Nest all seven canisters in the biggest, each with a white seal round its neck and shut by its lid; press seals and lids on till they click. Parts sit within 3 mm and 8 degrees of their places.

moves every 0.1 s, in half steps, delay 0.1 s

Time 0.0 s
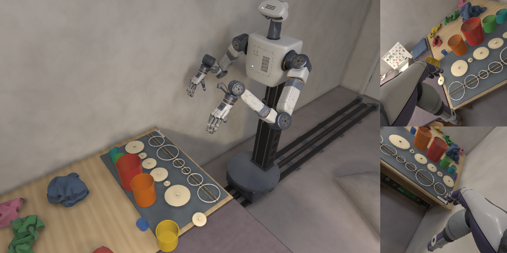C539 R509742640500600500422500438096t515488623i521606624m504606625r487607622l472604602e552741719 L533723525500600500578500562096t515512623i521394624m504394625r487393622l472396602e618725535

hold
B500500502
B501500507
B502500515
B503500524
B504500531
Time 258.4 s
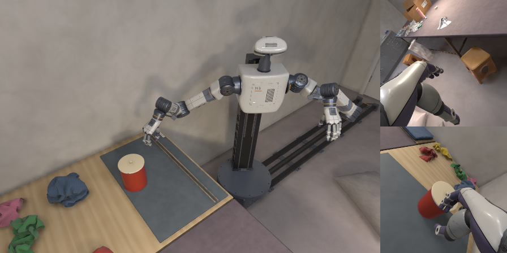C539 R444755529495600498434495425034t515522624i524571626m506572625r490540566l479539560e480758611 L676734523500600500494500600096t515512623i521394624m504394625r487393622l472396602e734738573

hold
hold
hold
hold
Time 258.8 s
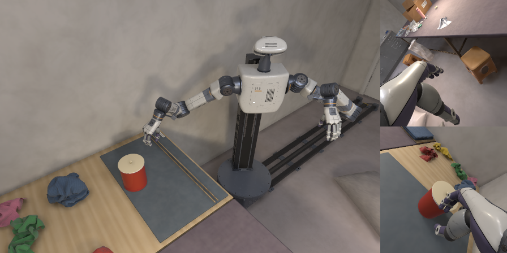C539 R444755529496600498434495425034t515522624i524571626m506572625r490540566l479539560e481758611 L676734523500600500494500600096t515512623i521394624m504394625r487393622l472396602e734738573

hold
hold
hold
hold
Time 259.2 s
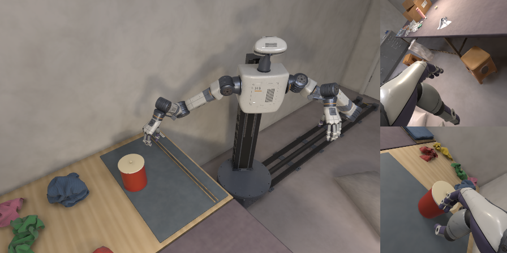C539 R444756529496600498434495425034t515522624i524571626m506572625r490540566l479539560e480758611 L676734523500600500494500600096t515512623i521394624m504394625r487393622l472396602e734738573

done
